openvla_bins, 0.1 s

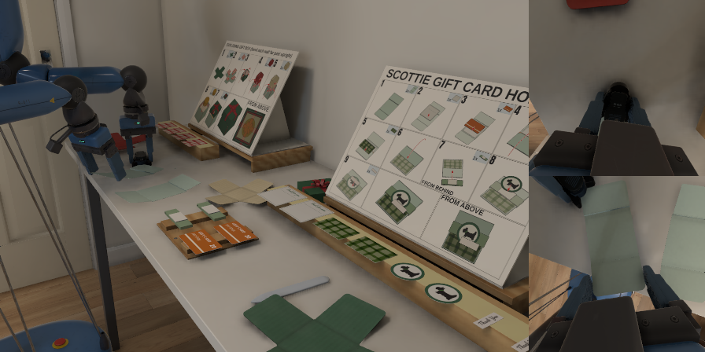R -395 -12 1217, 17 78 60, 87 16 -46, 85. L -354 -53 1399, 1 94 35, 96 -10 26, 42. Base. Camera 452, -1 -94 -35

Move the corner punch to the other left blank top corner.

128 128 128 128 128 128 221 128 129 127 128 129 128 145 128 128 128
